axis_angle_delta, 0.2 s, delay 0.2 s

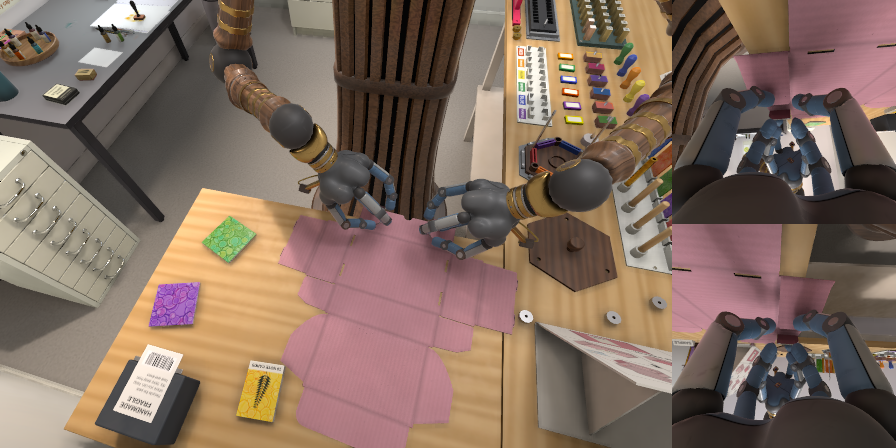R 428 57 68, 4 64 -77, -73 54 41, 39, tips 0 -30 179, 33 -1 180, 0 29 179, -29 0 179. L 437 185 69, -5 -65 -76, 80 44 -42, 39, tips 0 30 179, 33 1 181, 0 -29 179, -29 0 179. Base. Camera 863 107 728, -50 -18 -85, -26 97 -5

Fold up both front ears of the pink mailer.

right position: 0.1 1.3 -2.0; rotation: 0.07 0.61 -0.79 4.6; gripper: 4.0; thumb: 0.0 0.1 0.0; index: 0.1 0.1 0.0; middle: 0.0 0.0 0.0; ring: 0.0 0.0 0.0
left position: -0.1 -1.2 -2.1; rotation: 0.07 0.63 0.78 4.6; gripper: 3.9; thumb: 0.0 0.0 0.0; index: 0.0 -0.1 -0.1; middle: 0.0 0.0 0.0; ring: 0.0 0.0 0.0
base: 0.0 0.0 0.0
